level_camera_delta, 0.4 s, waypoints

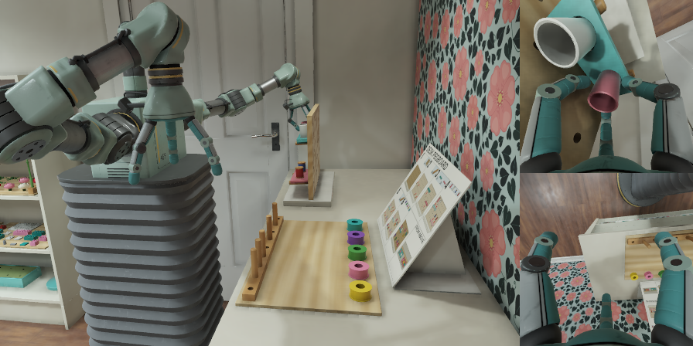R -165 179 722, 0 100 0, 72 0 69, 142, tips 0 -82 147, 71 41 147, -71 41 147. L 191 280 1784, 28 96 -5, -94 28 19, 53, tips 0 34 146, 30 -18 146, -29 -17 146. Base. Camera 530, -1 26 96, 100 5 0

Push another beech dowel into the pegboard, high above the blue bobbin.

R500500500500500500500t500500500i500500500 L497489501500500500505t500503501i502499500m498499501 B500500500
